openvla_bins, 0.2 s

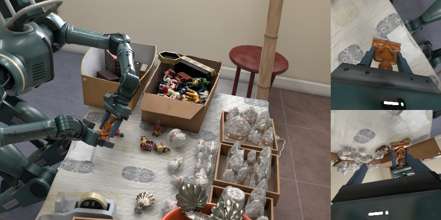R -237 98 1658, 38 23 90, -80 -40 44, 110. L -224 79 1807, -43 89 16, -61 -42 68, 58. Camera 1717, 13 -84 -53

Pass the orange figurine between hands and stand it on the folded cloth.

125 129 118 128 128 128 255 103 129 137 137 179 129 111
